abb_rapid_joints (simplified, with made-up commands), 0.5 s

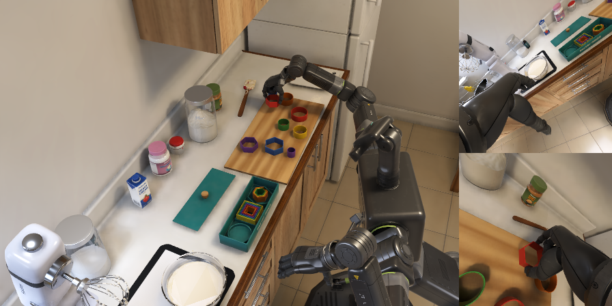R joints -20 84 55 88 71 -82 18, 418 -639 81, 0 0 -100, 89 -46 0, 34, tips 15 12 124, 15 80 126, 6 43 67, -10 40 59, -21 40 54. L joints 141 79 -67 107 112 -112 20, 301 372 284, 0 0 -100, -94 34 0, 96, tips 15 12 123, 21 -106 124, 4 -106 125, -13 -107 122, -28 -104 102. Torso joints 201. Base. Camera 372 1023 1331, 11 -72 -69, -99 -10 -6
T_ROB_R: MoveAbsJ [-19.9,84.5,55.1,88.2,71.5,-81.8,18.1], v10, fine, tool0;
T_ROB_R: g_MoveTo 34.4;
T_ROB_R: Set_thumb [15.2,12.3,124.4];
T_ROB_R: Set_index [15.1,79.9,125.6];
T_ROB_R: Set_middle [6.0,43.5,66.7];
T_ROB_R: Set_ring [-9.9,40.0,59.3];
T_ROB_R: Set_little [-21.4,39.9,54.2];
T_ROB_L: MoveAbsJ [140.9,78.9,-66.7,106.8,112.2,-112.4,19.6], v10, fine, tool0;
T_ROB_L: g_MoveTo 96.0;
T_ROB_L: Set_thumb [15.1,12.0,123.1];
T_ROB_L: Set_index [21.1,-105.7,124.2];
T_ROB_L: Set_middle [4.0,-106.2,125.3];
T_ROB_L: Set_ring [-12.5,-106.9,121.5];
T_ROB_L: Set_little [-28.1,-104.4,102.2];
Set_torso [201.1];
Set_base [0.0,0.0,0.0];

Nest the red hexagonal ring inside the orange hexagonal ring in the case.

T_ROB_R: MoveAbsJ [-16.7,86.8,53.9,103.0,79.9,-84.8,20.8], v300, fine, tool0;
T_ROB_R: g_MoveTo 19.9;
T_ROB_R: Set_thumb [16.1,27.5,122.5];
T_ROB_R: Set_index [16.1,63.9,123.6];
T_ROB_R: Set_middle [6.0,44.5,62.6];
T_ROB_R: Set_ring [-9.9,41.5,56.9];
T_ROB_R: Set_little [-21.7,41.9,50.7];
